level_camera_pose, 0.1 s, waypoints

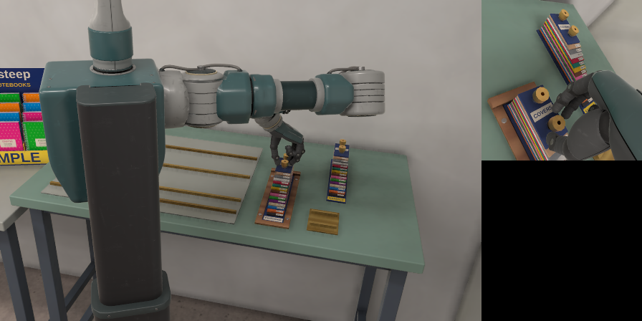R 156 684 1269, -1 100 -1, 94 1 35, 25, tips 15 27 124, 24 67 126, 6 67 125, -10 40 66, -21 39 59. Base. Camera 768, 2 48 88, 100 -4 0
R539671567499600499594501535025t500500500i500500500m500500500r500500500l500500500 B500500500

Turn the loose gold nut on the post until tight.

R539671567500600500584500554025m500499500r500500499l501500499 B500499500
